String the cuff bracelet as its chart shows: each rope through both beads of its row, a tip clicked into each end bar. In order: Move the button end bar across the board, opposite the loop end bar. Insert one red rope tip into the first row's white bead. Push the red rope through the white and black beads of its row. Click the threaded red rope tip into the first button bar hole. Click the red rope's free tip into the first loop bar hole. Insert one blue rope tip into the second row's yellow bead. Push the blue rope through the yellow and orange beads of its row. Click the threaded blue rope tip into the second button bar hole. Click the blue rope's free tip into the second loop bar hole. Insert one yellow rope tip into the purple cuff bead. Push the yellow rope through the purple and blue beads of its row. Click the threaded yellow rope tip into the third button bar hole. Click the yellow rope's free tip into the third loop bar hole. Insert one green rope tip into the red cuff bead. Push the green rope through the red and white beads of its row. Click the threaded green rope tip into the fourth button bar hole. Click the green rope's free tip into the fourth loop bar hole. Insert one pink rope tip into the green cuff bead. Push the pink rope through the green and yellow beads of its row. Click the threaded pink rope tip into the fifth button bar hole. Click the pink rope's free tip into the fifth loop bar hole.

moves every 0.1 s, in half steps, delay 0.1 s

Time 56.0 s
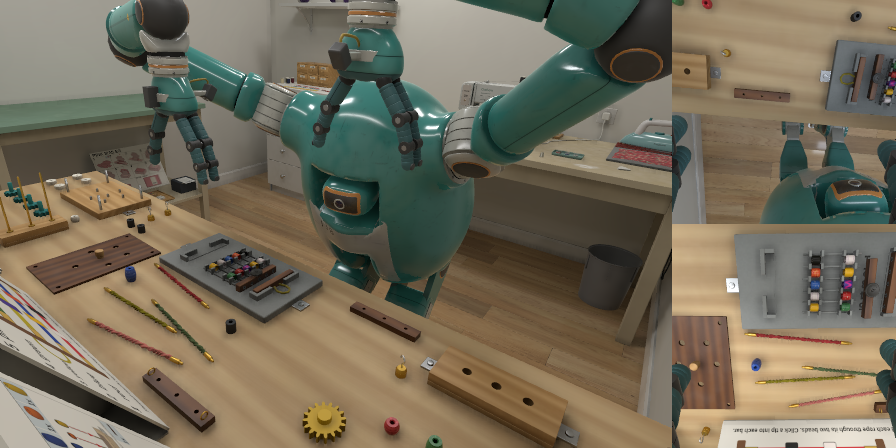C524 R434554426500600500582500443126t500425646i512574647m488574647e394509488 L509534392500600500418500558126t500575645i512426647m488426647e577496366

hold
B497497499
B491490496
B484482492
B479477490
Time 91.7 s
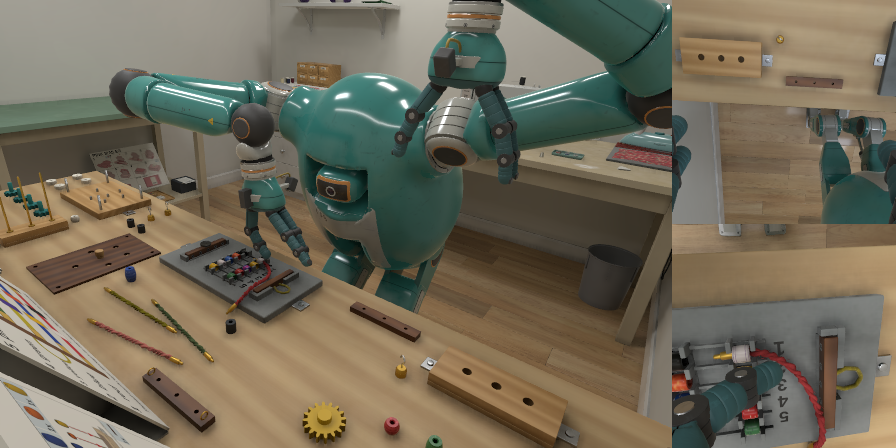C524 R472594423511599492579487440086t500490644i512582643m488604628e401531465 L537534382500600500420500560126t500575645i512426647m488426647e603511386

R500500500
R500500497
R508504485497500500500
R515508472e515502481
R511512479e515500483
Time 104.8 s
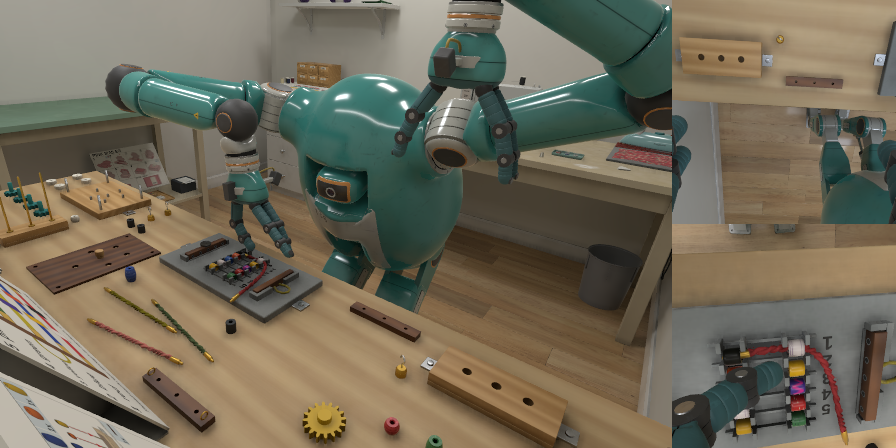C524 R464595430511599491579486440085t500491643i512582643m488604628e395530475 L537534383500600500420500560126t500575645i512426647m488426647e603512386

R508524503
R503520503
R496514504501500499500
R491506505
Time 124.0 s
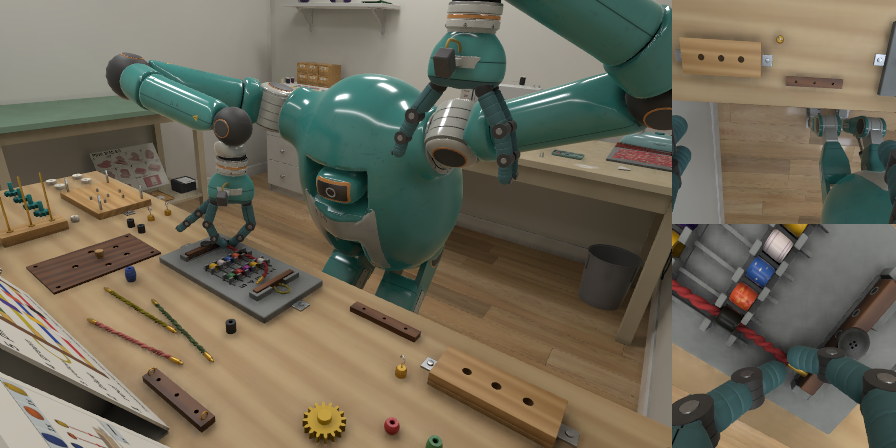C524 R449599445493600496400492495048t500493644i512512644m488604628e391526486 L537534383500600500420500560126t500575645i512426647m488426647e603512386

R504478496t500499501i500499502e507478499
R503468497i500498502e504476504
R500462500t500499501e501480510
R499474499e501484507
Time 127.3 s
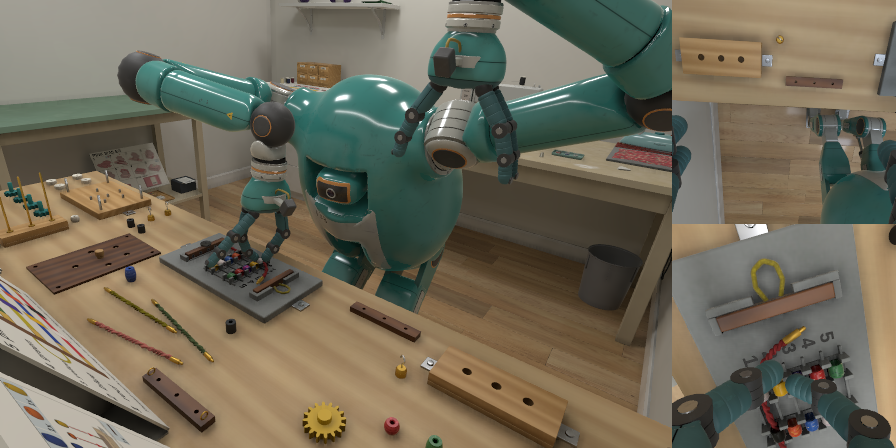C524 R470593418491599493424489436048t500491645i512603628m488508647e410523459 L537534383500600500420500560126t500575645i512426647m488426647e603512386

R503510492500512500500
R505518485501526499500
R506524480501532499500
R505524482499530499500
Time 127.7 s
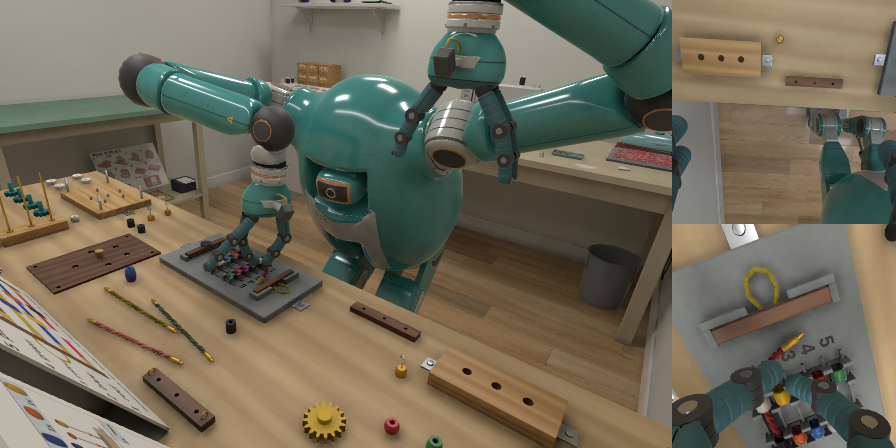C524 R471595416491599494416490446048t500491645i512603628m488508647e412525456 L537534383500600500420500560126t500575645i512426647m488426647e603512386

R503520489499518499500
R502514496500506500500
R501512499
R500512500
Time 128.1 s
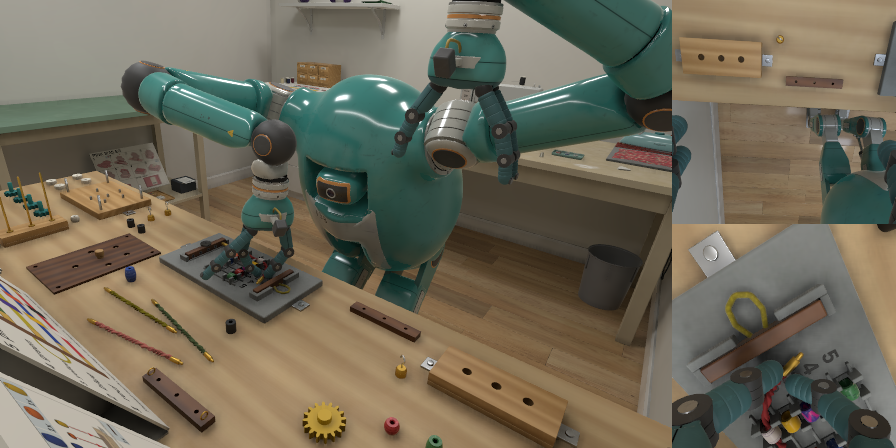C524 R471599414491599495411490456048t500491645i512603628m488508647e413528454 L537534383500600500420500560126t500575645i512426647m488426647e603512386

hold
Rt500501500
Rt500503500
Rt500504499
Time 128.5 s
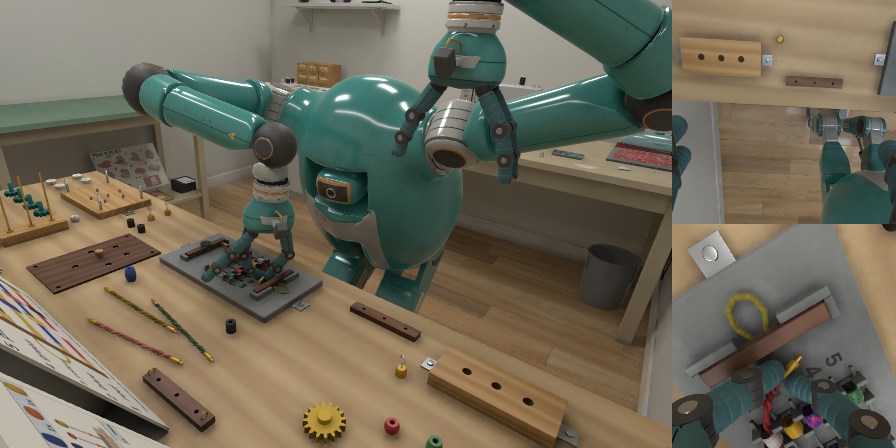C524 R471600414491600495411490456046t500492644i512603628m488508647e413528454 L537534383500600500420500560126t500575645i512426647m488426647e603512386

Rt500504498
Rt500503498
Rt500502498
Rt500500498
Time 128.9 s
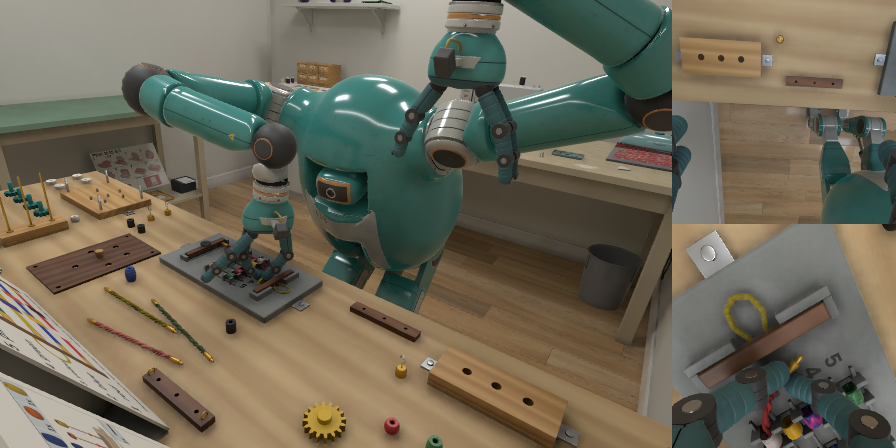C524 R471600414491599495411490456043t500496643i512603628m488508646e413528454 L537534383500600500420500560126t500575645i512426647m488426647e603512386

Rt500504495m500494495
R500504500500500500500t500507494m500491494
Rt500511492m500489493
Rt500514491m500486491
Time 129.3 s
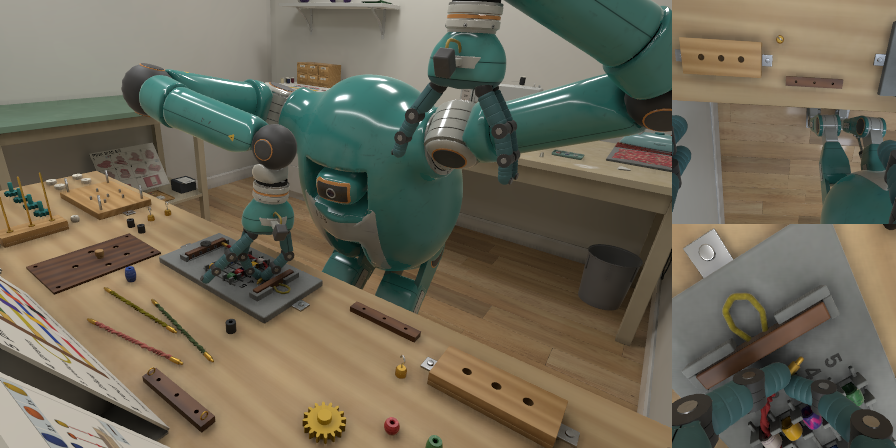C524 R471601414491599495411490456042t500496640i512603628m488507644e413528454 L537534383500600500420500560126t500575645i512426647m488426647e603512386

Rt500516491m500483491
Rt500519490m500482491
Rt500521488m500483492
Rt500523485m500483492
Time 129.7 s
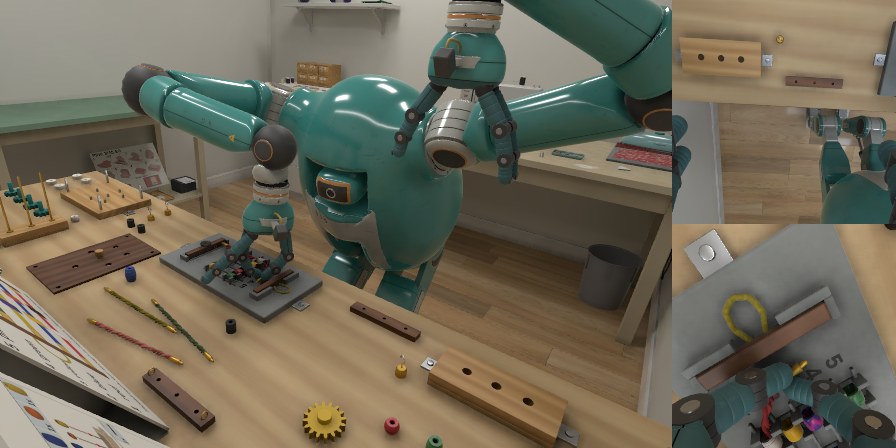C524 R471601414491599495411490456040t500498641i512603628m488507644e413528454 L537534383500600500420500560126t500575645i512426647m488426647e603512386

hold
hold
R503496506500476500500
R504492510500450500500
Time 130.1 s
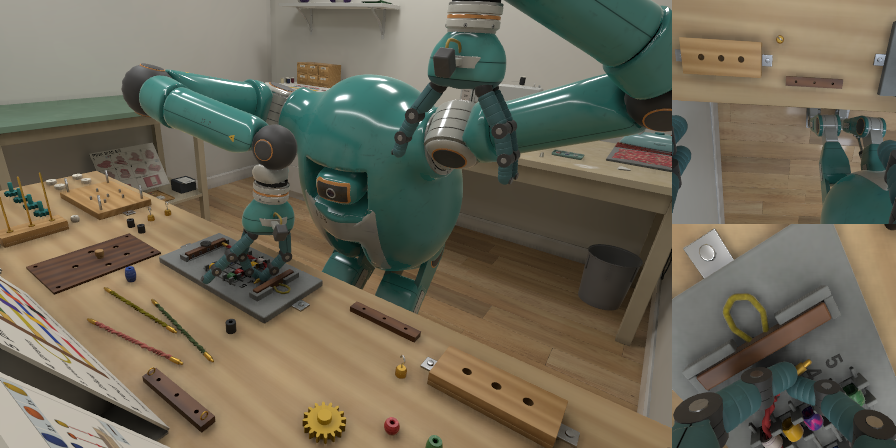C524 R471601414491599495412490454039t500500642i512603628m488509645e413528454 L537534383500600500420500560126t500575645i512426647m488426647e603512386

R505494511500440500500
R504498510500440500500e490498510
R505500509500442500500e490496510
R507500510500440500500e491498508
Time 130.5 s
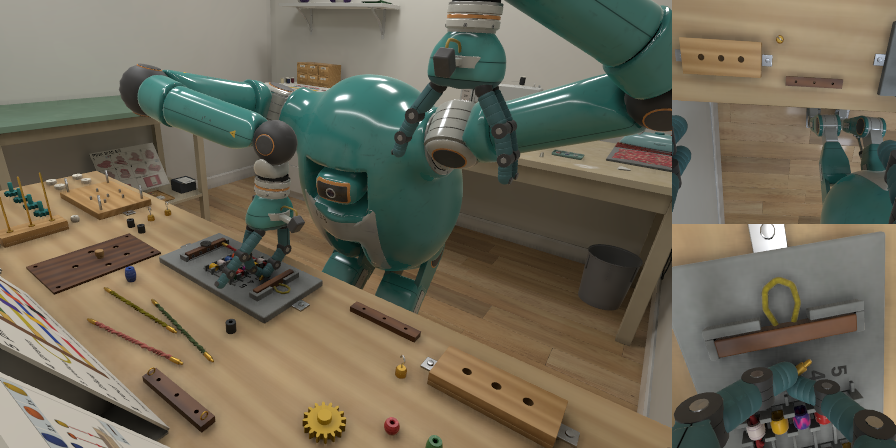C524 R472600416494599491440490421039t500500642i512603628m488509645e411528456 L537534383500600500420500560126t500575645i512426647m488426647e603511386

R505500511500440500500
R504498510500442500500
R503500509500442500500
R504500510500440500500
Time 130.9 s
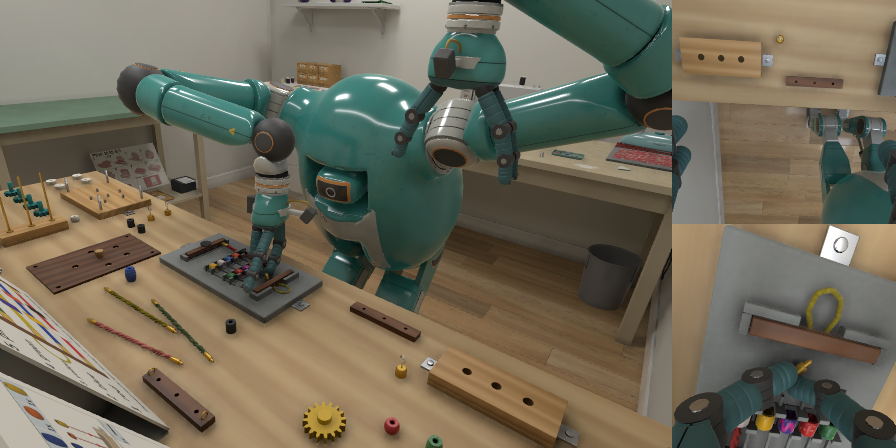C524 R474599418498599489480489403039t500500642i512603628m488509645e408529458 L537534383500600500420500560126t500575645i512426647m488426647e603512386

R507500510500440500500
R507500510500444500500
R507500513500458500500e494500505
R510502513500476500500e499496501
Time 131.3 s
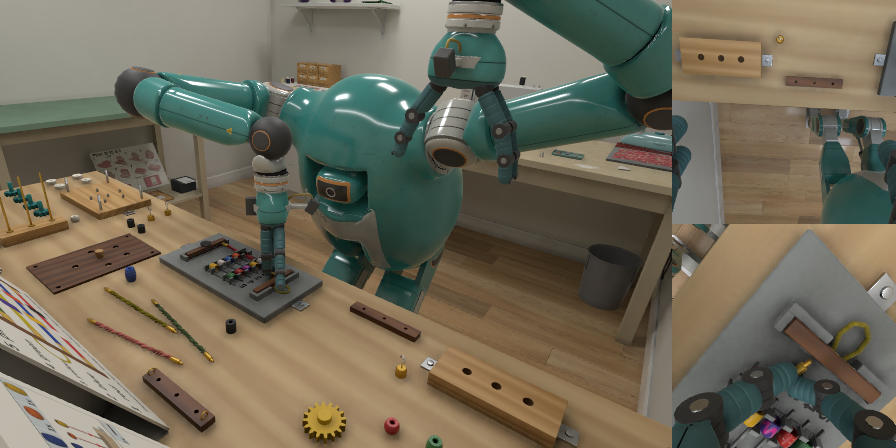C524 R475600421503599489522489403039t500500642i512603628m488509645e407530460 L537534383500600500420500560126t500575645i512426647m488426647e603512386

R511502512500498500500
R511502512500514500500
R507500507500514500500
hold
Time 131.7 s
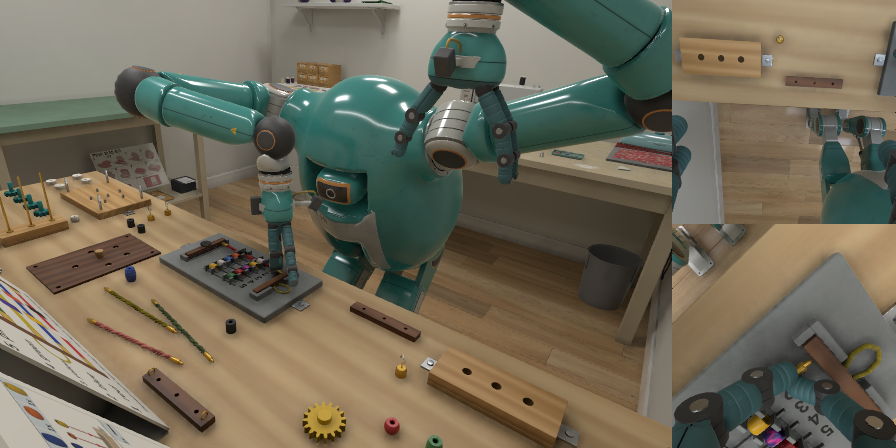C524 R477600423503599489523489403039t500500642i512603628m488509645e407530459 L537534383500600500420500560126t500575645i512426647m488426647e603512386

R500500500
hold
hold
R500500500504494504500
R503502500505488506500
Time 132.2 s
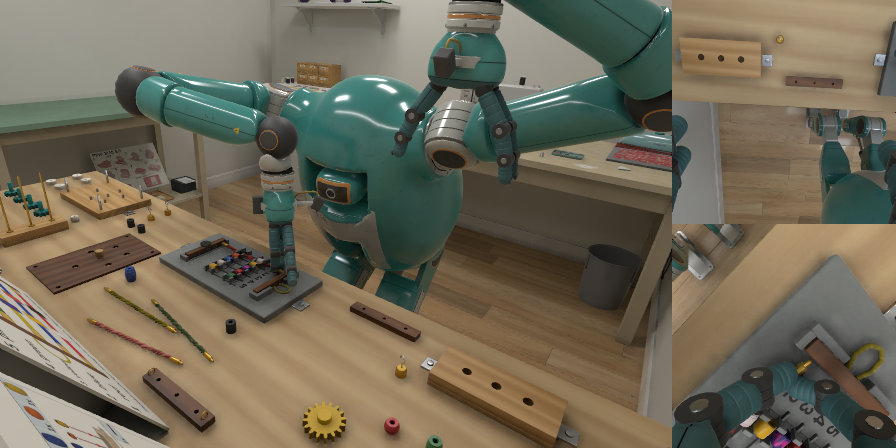C524 R477600424503599490522489403039t500500642i512603628m488509645e408529458 L537534383500600500420500560126t500575645i512426647m488426647e603512386

R504502499503492506500
R504500499
R503498497500500500500
R504500496
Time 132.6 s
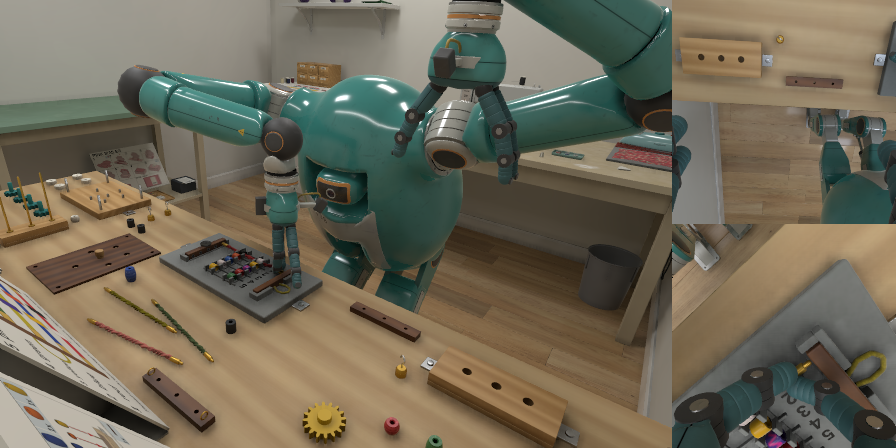C524 R478600423500600492527492404039t500500642i512603628m488508644e410529457 L537534383500600500420500560126t500575645i512426647m488426647e603512386

R504500496
R504500493
R504500493
R506500492
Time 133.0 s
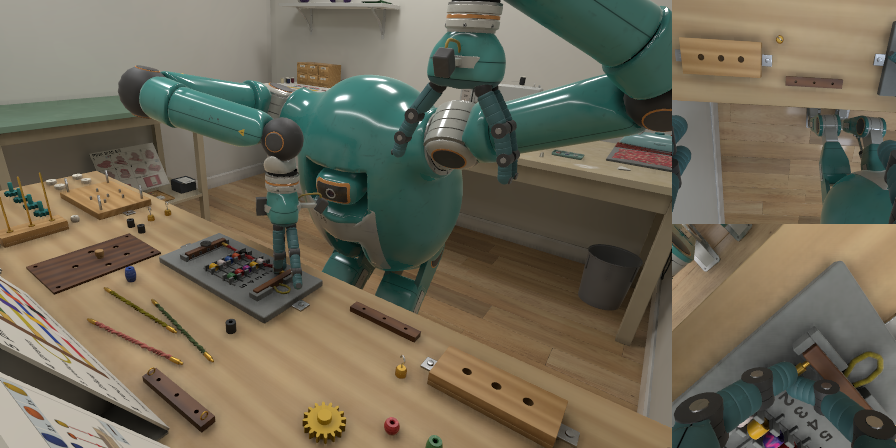C524 R478600423500600492527492404038t500500642i512603628m488508644e410529456 L537534383500600500420500560126t500575645i512426647m488426647e603512386

R506498492
R509498492
hold
R509498492
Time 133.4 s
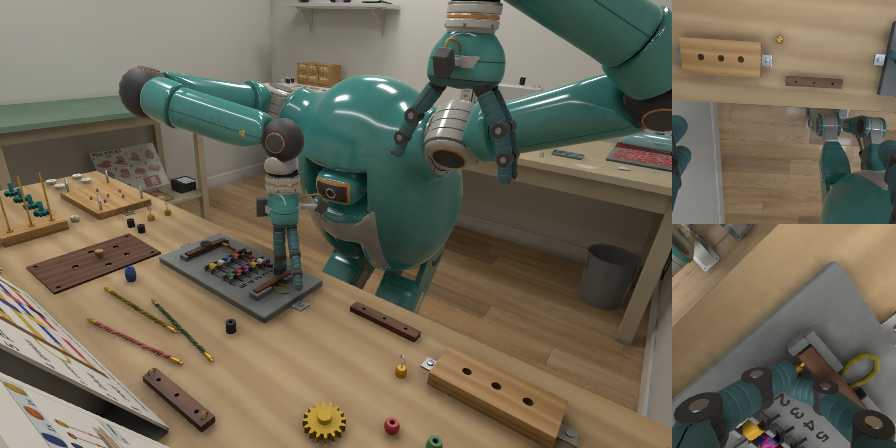C524 R479600422500600492527493404038t500500642i512603628m488507644e411529456 L537534383500600500420500560126t500575645i512426647m488426647e603512386

R509498492t500496499m500491498
R512498492t500494498m500487496
Rt500492499m500485495
R506500497t500498497m500486494
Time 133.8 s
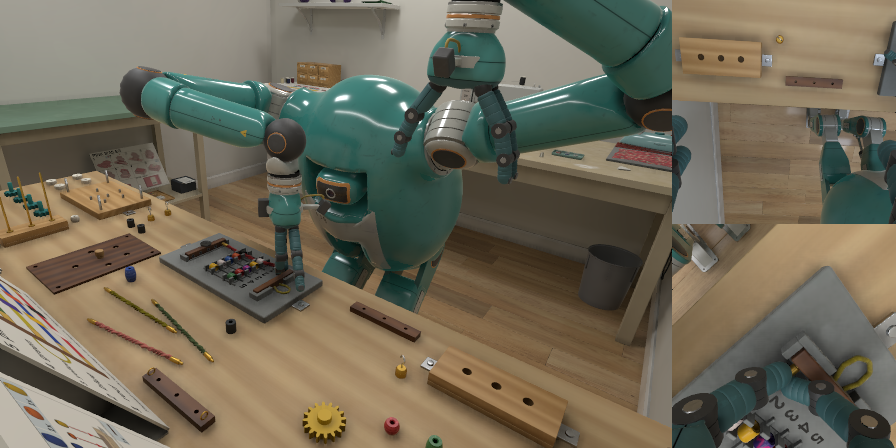C524 R480600421500600492527492404043t500493642i512603628m488502644e412530455 L537534382500600500420500560126t500575645i512426647m488426647e603512386

Rt500507494m500489493
Rt500513492m500493493
hold
hold
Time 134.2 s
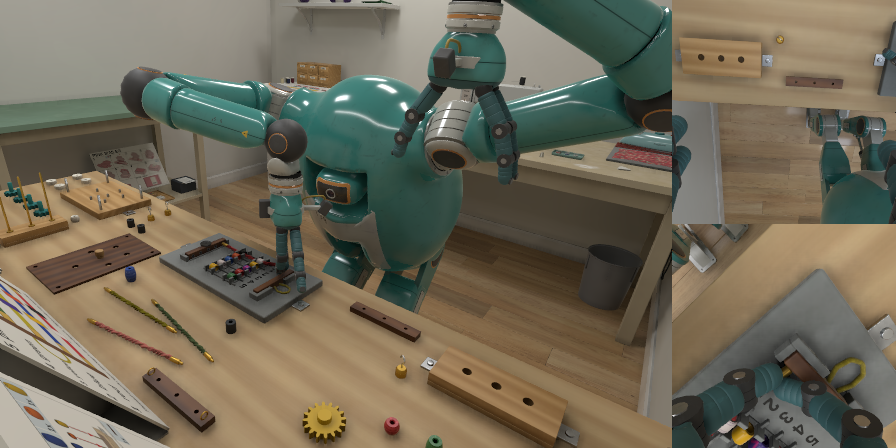C524 R480600420500600492527492404044t500492640i512603628m488501643e412530455 L537534383500600500420500560126t500575645i512426647m488426647e603512386

R501498504
R498498507
hold
hold
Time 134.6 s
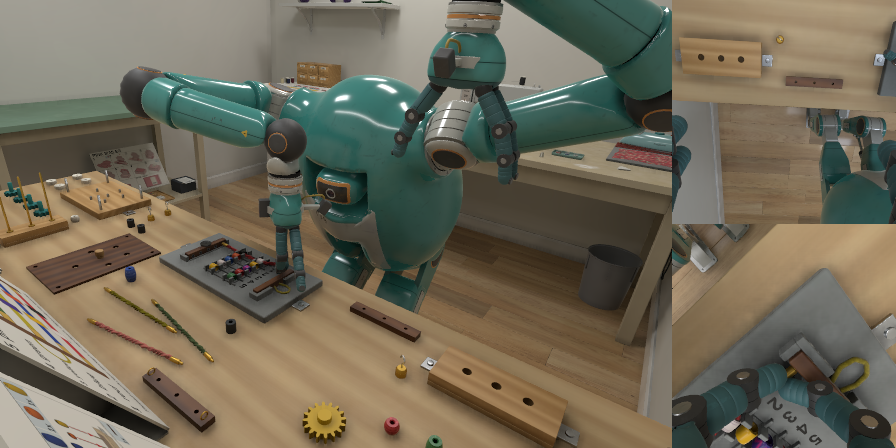C524 R480600421500600492527492404043t500494640i512603628m488504642e411529455 L537534382500600500420500560126t500575645i512426647m488426647e603512386

hold
Rt500491503m500509505
Rt500487503m500513506
Rt500484503m500516507
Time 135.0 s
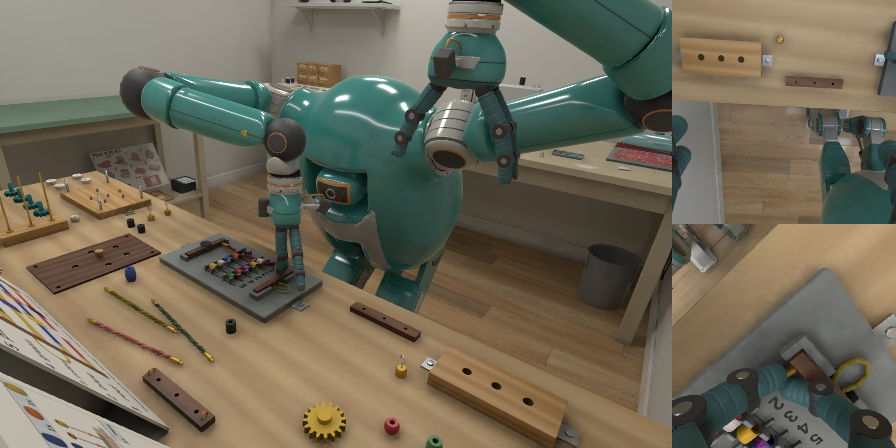C524 R480600422500600492527492404050t500488642i512603628m488507645e411529455 L537534383500600500420500560126t500575645i512426647m488426647e603512386

R500500500t500495501m500517506
Rt500503500m500517505
Rt500507500
Rm500514503
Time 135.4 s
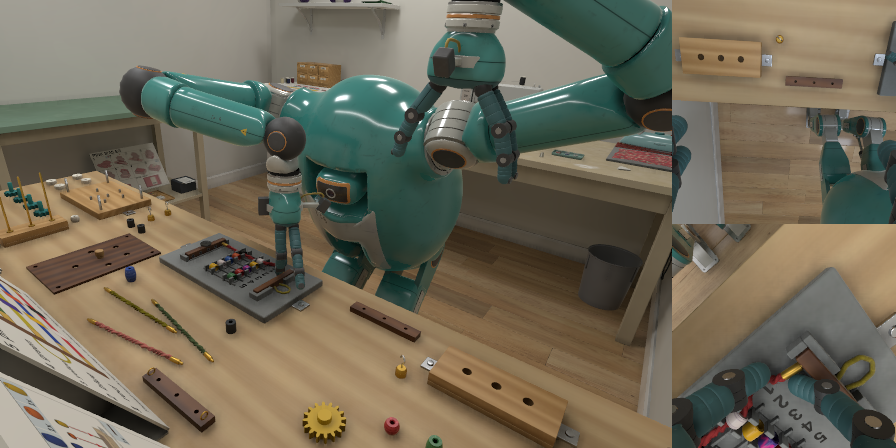C524 R479600422500600492527492404056t500484643i512603628m488510647e411529456 L537534383500600500420500560126t500575645i512426647m488426647e603512386

Rm500512502
Rt500502499m500511501
Rm500509500
Rm500507501
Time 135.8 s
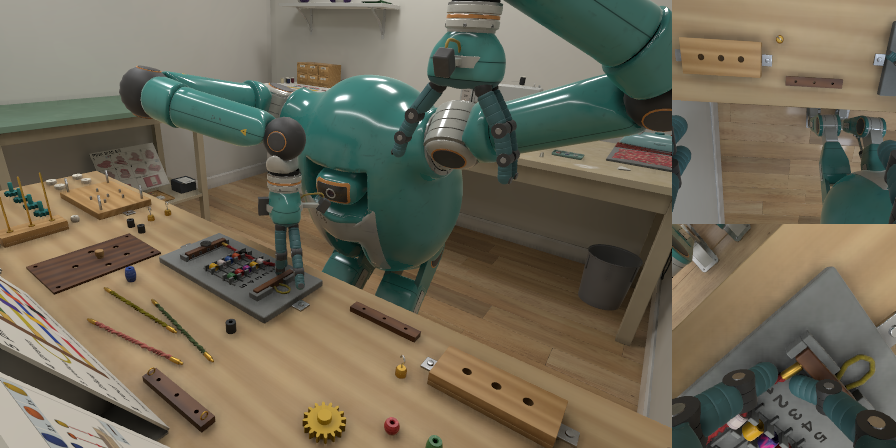C524 R479600422500600492527492404052t500488642i512603628m488511644e411529455 L537534383500600500420500560126t500575645i512426647m488426647e603512386

Rm500506502
Rm500504504 Lt500497500i500503500m500493497
Rm500501503 Lt500496501i500509502m500481490
Rm500499503 Lt500478506i500524506m500478487
Rm500499503 Lt500469507i500524505m500479486
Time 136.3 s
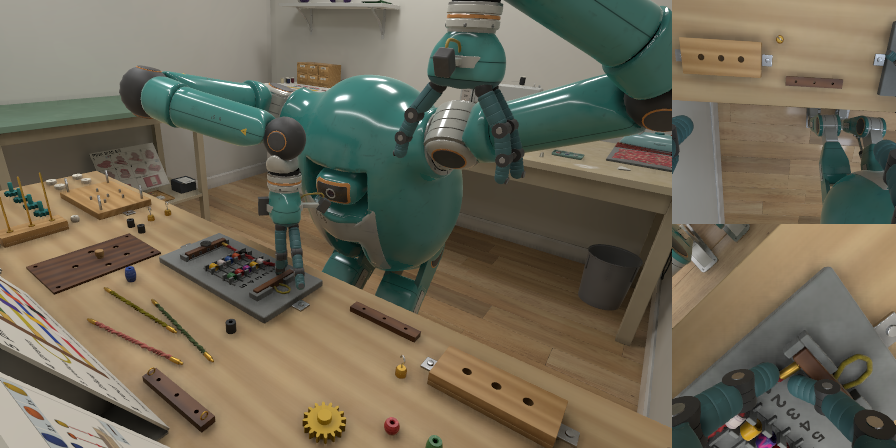C524 R479599422500600492527492404051t500488642i512603628m488509646e411529455 L537534383500600500420500560126t500568648i512436649m488411639e603512386

Rm500500502 Lt500469506i500524503m500486489
Rm500502500 Lt500469502i500524501
Rm500504498 Lt500475499i500524499
Rm500507498 Lt500482498i500524497
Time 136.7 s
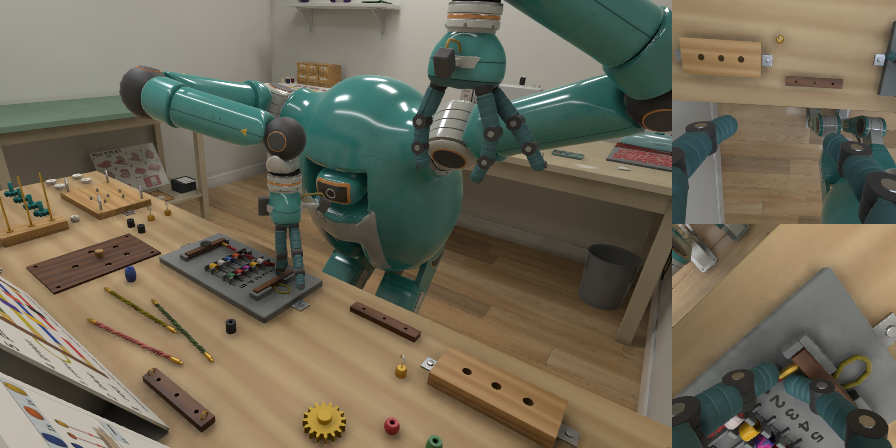C524 R479600421500600492527492404050t500488642i512603628m488507646e411529455 L537534383500600500420500560080t500529653i512467652m488397629e603512386

Rm500509498 Lt500488497i500523495
Lt500491497i500518496
Rm500508502 Lt500492496i500511497
Rm500506504 Lt500492495
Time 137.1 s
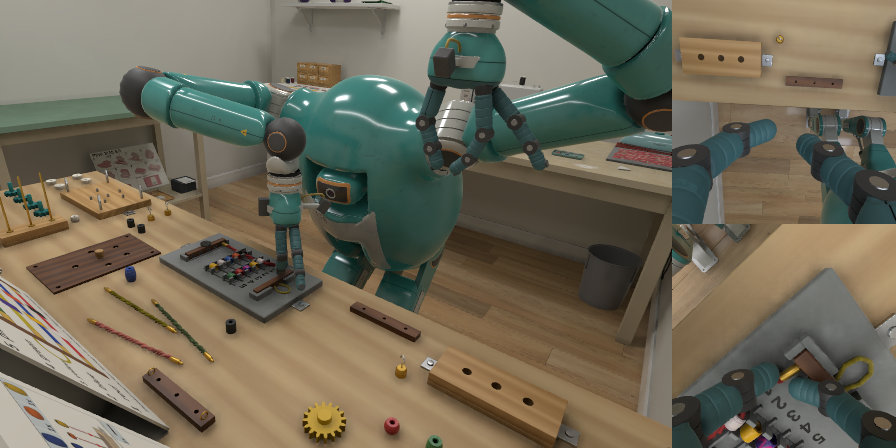C524 R479600422500600492527492404052t500488642i512603628m488511642e411529455 L537534383500600500420500560055t500515649i512490648m488397628e603512386

Rm500498503 Lt500494496
Rm500493502
R497502500m500491501
R496500504m500493501
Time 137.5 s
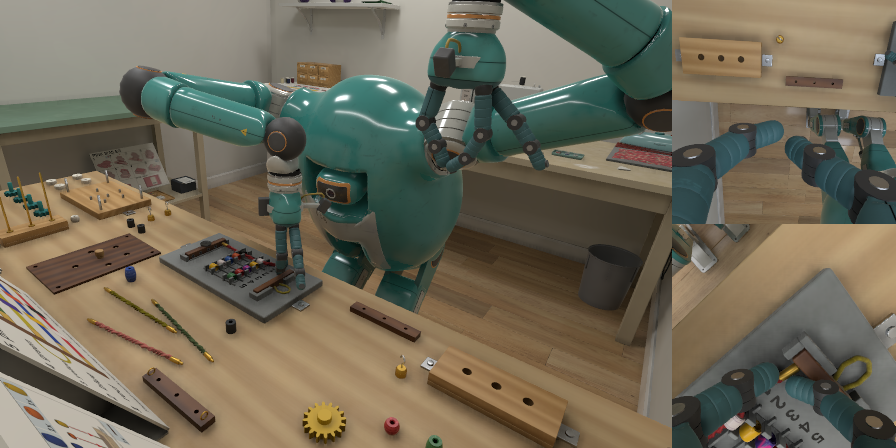C524 R479600422500600492527492404050t500488642i512603628m488506645e411529455 L537534382500600500420500560048t500509645i512491647m488397628e603512386

R494496505m500498502
R493492504m500503501
R493486504m500508499
R494478503t500499501m500506499
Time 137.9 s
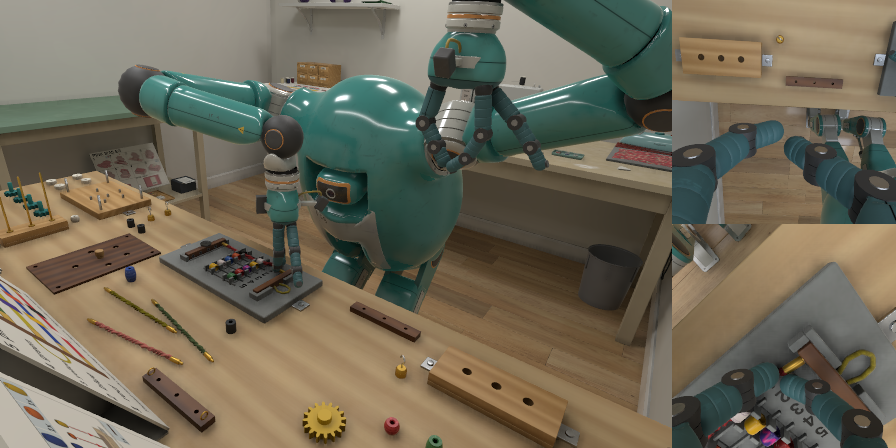C524 R478598423500600492527492404050t500488642i512603628m488506646e410528457 L537534383500600500420500560048t500509645i512491647m488397628e603512386

R499468501t500497502
R497458503t500496503m500501501 L500504494
R474450513500496500500e478468532 L508528465499504499500
R448448527500490500500t500498501e457468557 L516554435499508499500
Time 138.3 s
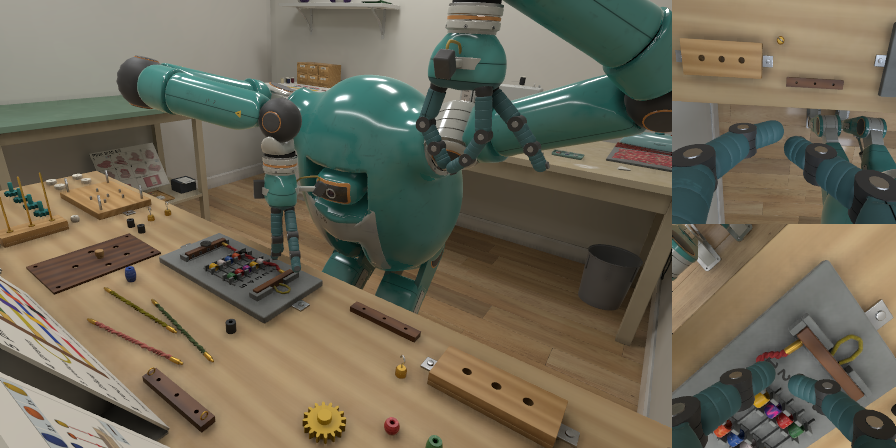C524 R475589424500600492528492404056t500484645i512603628m488510647e408523461 L538536379500600499421501561048t500509645i512492647m488397628e604513386

R431466535500482500500e443484573 L518566423499510499500
R424486542501472499500t500499500e441504580 L518568420499510499500
R418496544501468499500e441508592 L518566420496510498500
R417500546501468499500 L518566420496512498500
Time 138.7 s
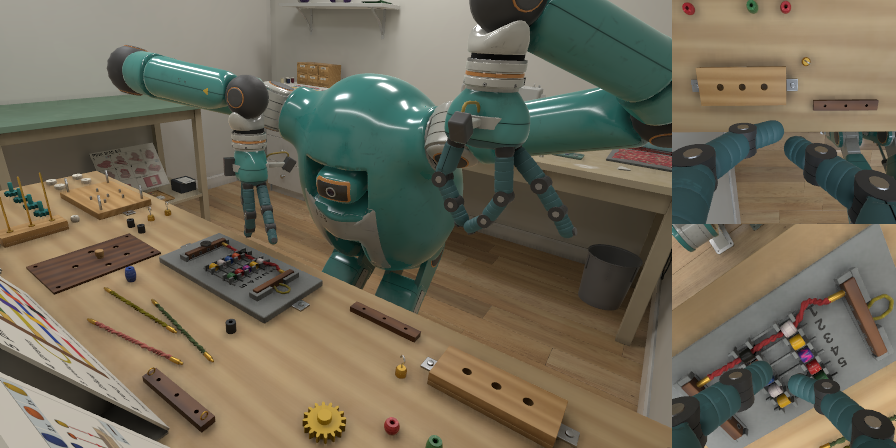C524 R459584433503600492545491411057t500483645i512603628m488510647e395522479 L542551362502600499426502567048t500509645i512492647m488397628e607518387

R415500544500468500500 L518566420496512498500
R415500544500468500500 L519566419496510498500
R417500546501468499500 L519566419496510498500
R418500544501468499500 L518566420497510500500
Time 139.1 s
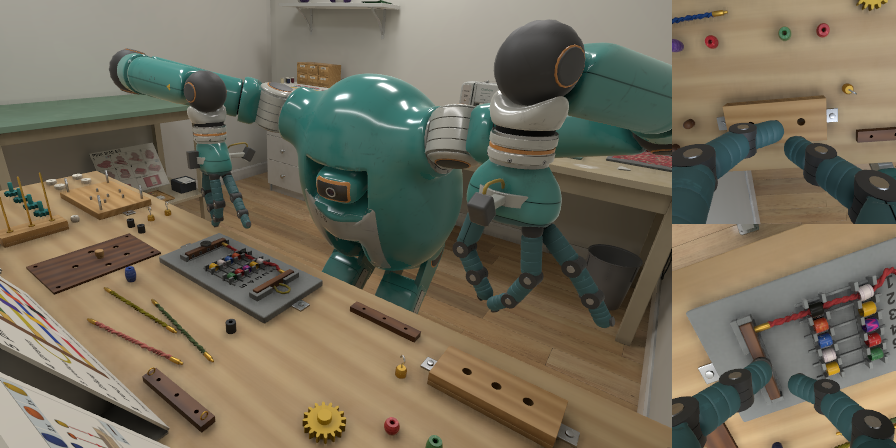C524 R441584442506600492565490425057t500483645i512603628m488510647e386525502 L546566344503600497432504573048t500509645i512492647m488397628e607520386

R418500544500466500500 L517566418497510500500
R424500542500468500500 L517566418496510498500
R451500527500480500500 L517568418496510498500
R483500508 L517568421496510498500
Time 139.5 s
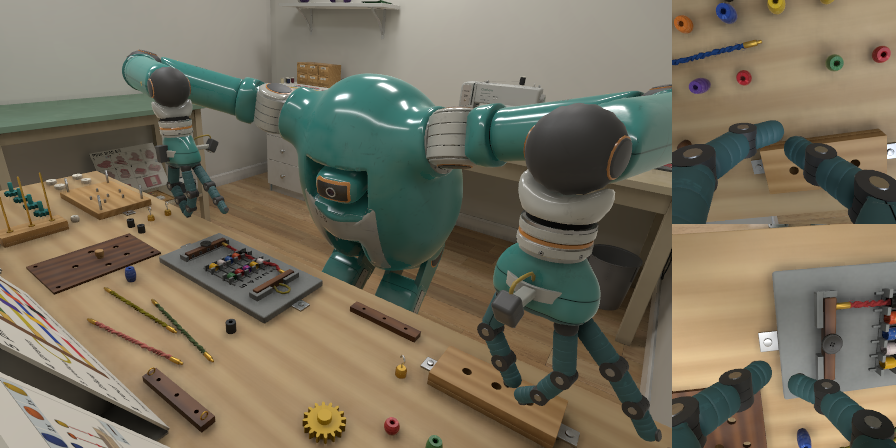C524 R426584451508599493579489440057t500483645i512603628m488510647e385526520 L550580327503600496437506578048t500509645i512492647m488397628e602521381

L515576431497510497500
L512578445497508500500
L505550470
L500516489
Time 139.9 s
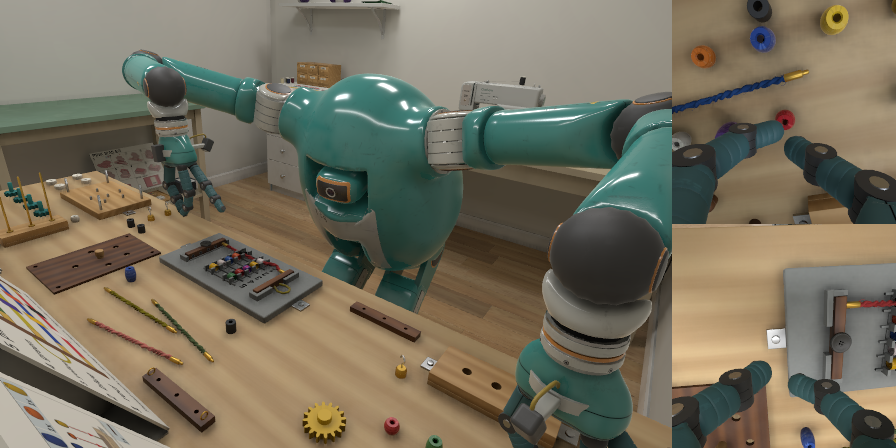C524 R425584450508599493580490440057t500483645i512603628m488510647e385526520 L553595315504600495442507581048t500509645i512492647m488397628e596524377

L499500499
hold
L497502500
L483514491
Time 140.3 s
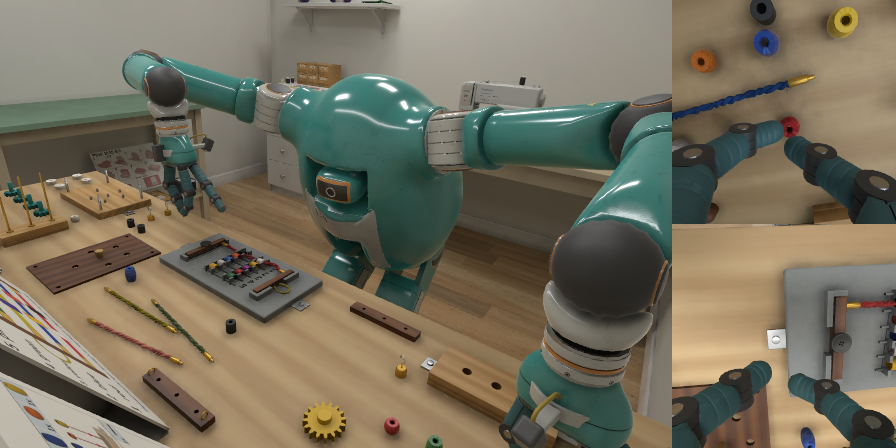C524 R426584450508599493580490440057t500483645i512603628m488510647e385526520 L552595315504600494442507581048t500509645i512492647m488397628e596524377

L471526484
L465532481
L468530483
L480522491
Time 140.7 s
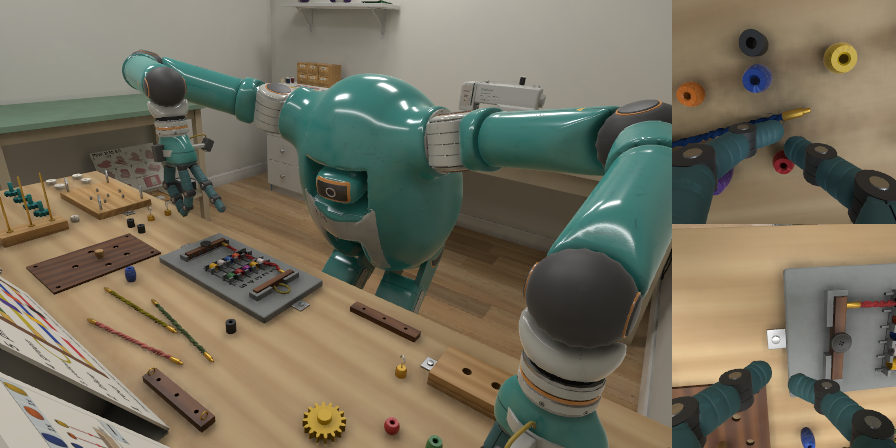C524 R426584450508599493580490440057t500483645i512603628m488510647e385526520 L546601311504600494442507581048t500509645i512492647m488397628e588526372

L494516497
L500512500
L500510500t500499500
L501510499t500498499i500501500
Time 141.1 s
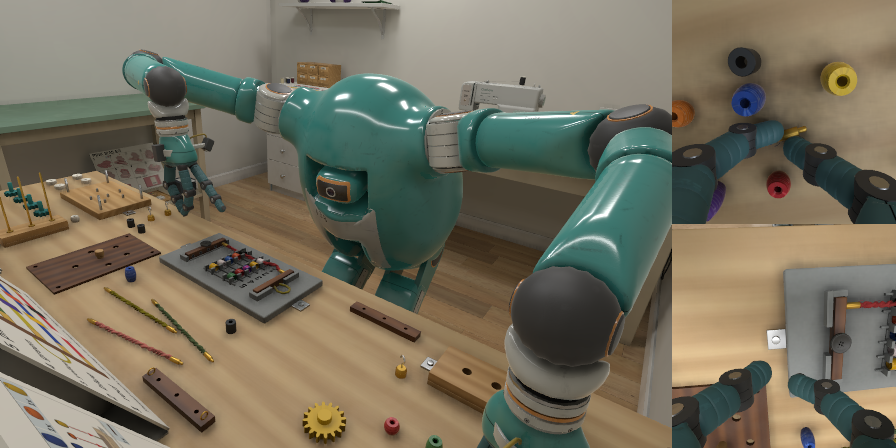C524 R426584451508599493580489440057t500483645i512603628m488510647e385526520 L545603311504600494442507581047t500508645i512491647m488397628e587526372

L501510499t500497498
Lt500496497i500503499
Lt500496497
L501508501501500499500i500502500
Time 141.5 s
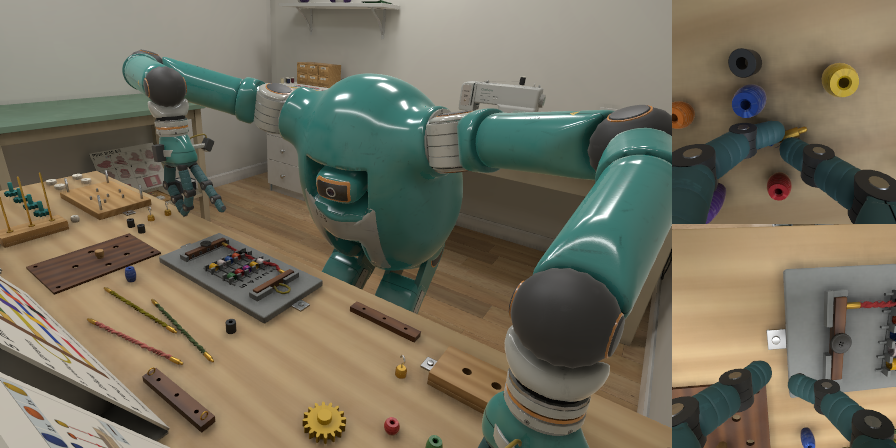C524 R426584451508599493580490440057t500483645i512603628m488510647e385526520 L545603311503600493442507581044t500505642i512493646m488397628e587527372

Lt500498499i500501501
Lt500499500i500501502
Li500500502
L501506501501500499500t500499500i500499502
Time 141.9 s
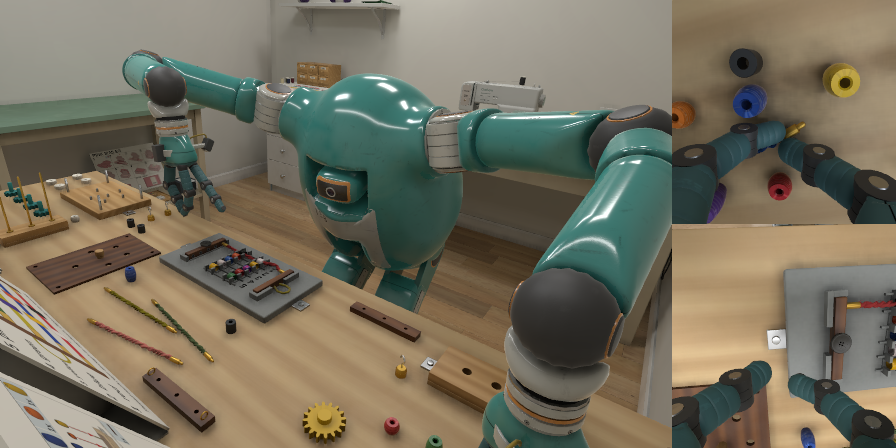C524 R426584451508599493580490440057t500483645i512603628m488510647e385526520 L545603311504600493442508581044t500505643i512493647m488397628e587526372

L501506501i500498502
Lt500498498i500497502
Lt500497497i500496501
Li500495501
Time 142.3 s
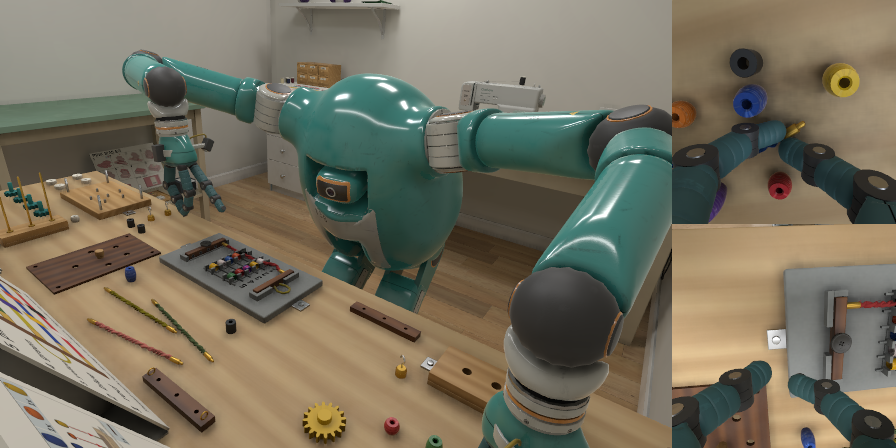C524 R426584451508599493580490440057t500483645i512603628m488510647e385526520 L545603311504600494442508581043t500505642i512493647m488397628e587526372

L501506501t500497497i500495501
Lt500497498i500495501
Lt500498500
Lt500499501i500497502
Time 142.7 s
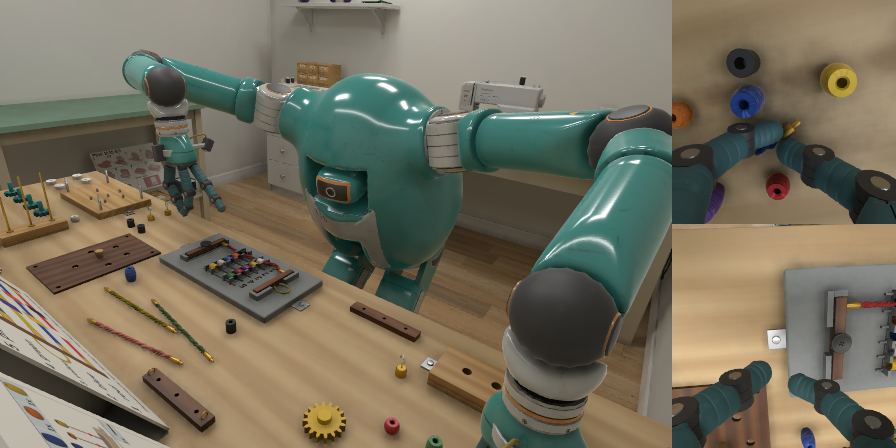C524 R426584451508599493580490440057t500483645i512603628m488510647e385526520 L545603311504600494442507581043t500503641i512491646m488397628e587527372

Lt500500502i500498502
Lt500501503i500499503
Lt500502502i500500503
L503504500t500502500
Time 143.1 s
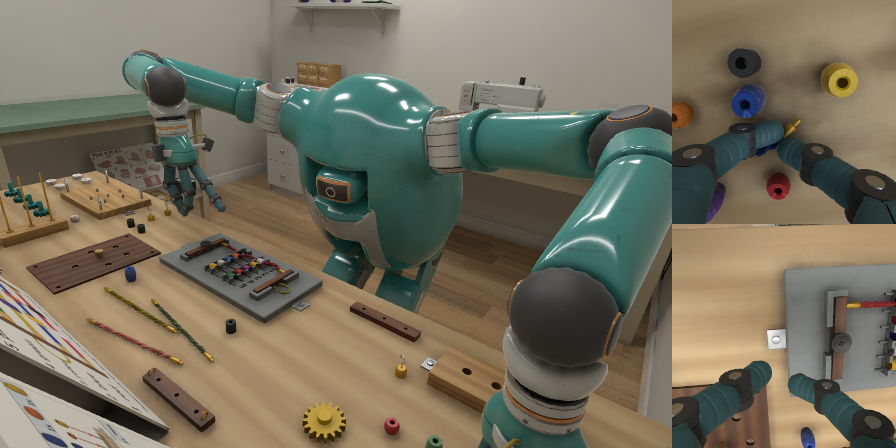C524 R426584451508599493580489440057t500483645i512603628m488510647e385526520 L545603311504600494442508581043t500504644i512492647m488397628e587526372

L501504501t500502498
L501504501t500502500i500499500
Lt500502502i500498499
Lt500502502i500497497
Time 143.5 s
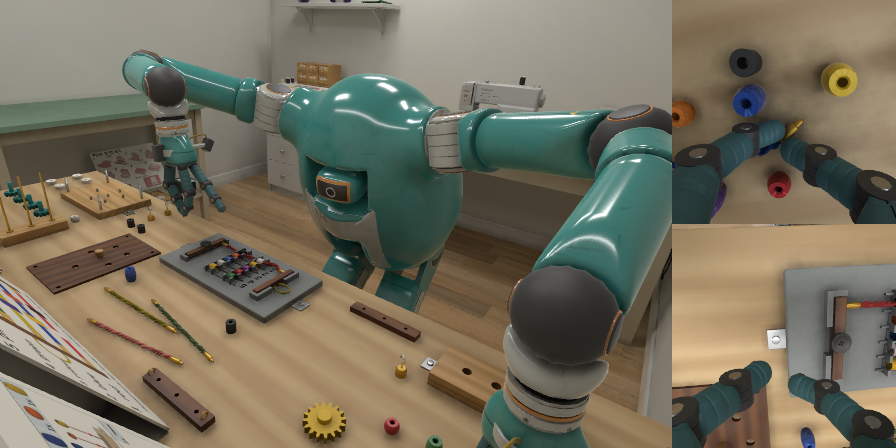C524 R426584450508599493580490440057t500483645i512603628m488510647e385526520 L545603311504600494442508581046t500507643i512492647m488397628e587526372

Lt500502502i500496498
Lt500501501i500498498
Lt500499500i500501500
Lt500498498i500502501
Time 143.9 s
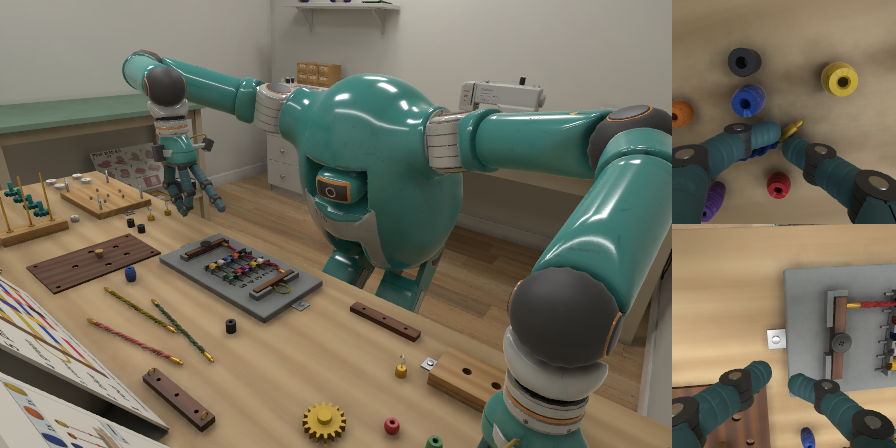C524 R426584450508599493580490440057t500483645i512603628m488510647e385526520 L545603311504600494442507581047t500507644i512490645m488397628e587526372

Lt500496497
Lt500496496
Lt500501501i500501501
Lt500498500i500508497
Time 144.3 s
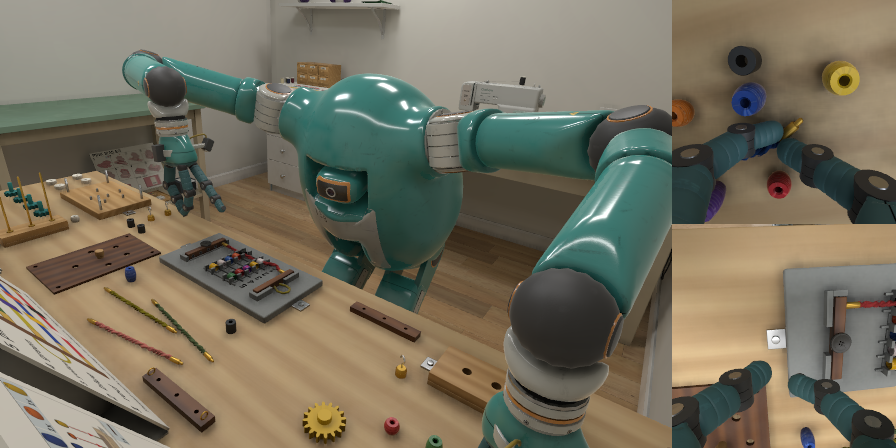C524 R426584450508599493580490440057t500483645i512603628m488510647e385526520 L545603311504600494442507581043t500504641i512491646m488397628e587526372

Lt500497500i500513493
Li500515491
Lt500493496i500515491
Lt500489492i500515490
